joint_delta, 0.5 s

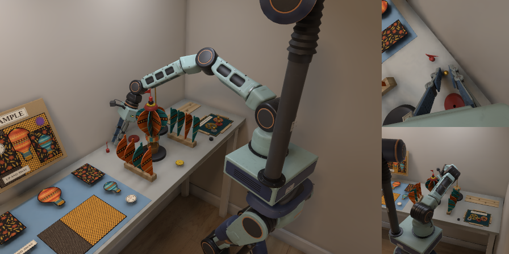R joints 4 71 44 66 -20 41 -57, 649 324 30, 7 48 -88, 99 -15 -1, 24. Torso joints 376. Base. Camera -421 797 794, 64 -57 -52, -65 -76 3

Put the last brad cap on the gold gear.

R495505495494498500501476 B500500500
